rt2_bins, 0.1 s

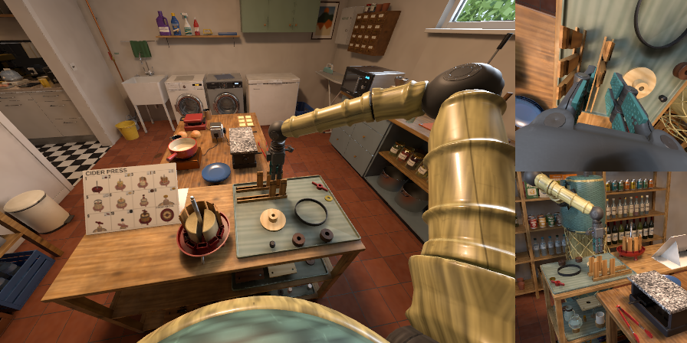R 763 -189 183, 0 0 -100, -100 0 0, 27. Base. Head -8 40. Camera 135 -13 742, 76 -11 -64, -14 -99 0

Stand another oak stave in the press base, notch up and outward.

0 128 128 128 128 128 128 192 128 128 128 128 128
